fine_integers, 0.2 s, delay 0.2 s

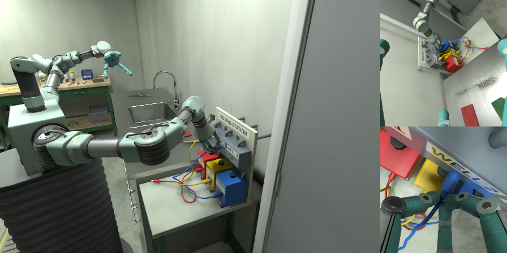R 625 -392 1077, 38 -10 -92, -21 -98 2, 4, tips 0 -15 145, 7 5 142, -4 5 145. L 446 197 1391, 2 -93 -38, -89 16 -43, 142, tips 0 82 147, 71 -41 147, -71 -41 147. Base. Camera 51 -1006 1580, 54 73 -42, 80 -60 -2
62466,-39151,107693,30006,-3124,6178,372,0,-1487,14520,695,529,14238,-369,472,14475,44647,19656,139087,11653,-18897,12879,14210,0,8201,14657,7108,-4104,14653,-7110,-4103,14653,0,0,0

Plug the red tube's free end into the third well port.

61880,-38966,108583,30015,-3149,6159,2585,0,-2084,14682,1739,1036,14652,-1816,1038,14723,44473,19637,139150,11655,-18882,12876,14210,0,8202,14656,7108,-4104,14653,-7110,-4104,14653,10,-1,1
